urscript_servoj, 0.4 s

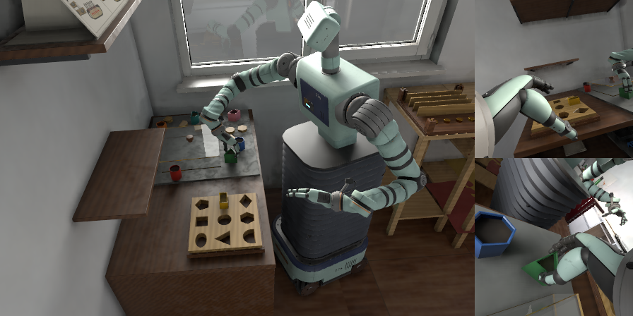R joints 42 58 -43 102 129 -96 -53, 393 -204 58, 0 0 -100, -54 84 0, 39, tips 13 13 105, 20 65 106, 5 63 106. L joints -24 19 24 135 117 -67 -8, 309 248 163, 27 -74 -62, -84 14 -53, 81, tips 13 10 103, 18 -89 104, 3 -90 105. Torso joints 204. Base. Camera 782 933 1005, -27 -73 -63, -92 39 -6
servoj([0.7351, 1.0080, -0.7579, 1.7856, 2.2490, -1.6776, -0.9311]) # right
rq_move(133) # right
set_thumb([0.013, 0.013, 0.105]) # right
set_index([0.020, 0.065, 0.106]) # right
set_middle([0.005, 0.063, 0.106]) # right
servoj([-0.4271, 0.3365, 0.4180, 2.3606, 2.0366, -1.1720, -0.1368]) # left
rq_move(0) # left
set_thumb([0.013, 0.010, 0.103]) # left
set_index([0.018, -0.089, 0.104]) # left
set_middle([0.003, -0.090, 0.105]) # left
set_torso([0.204])
set_base([0.000, 0.000, 0.0000])

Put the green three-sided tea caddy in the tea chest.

rq_move(189) # right
set_thumb([0.015, 0.036, 0.099]) # right
set_index([0.018, 0.056, 0.104]) # right
set_middle([0.005, 0.053, 0.102]) # right
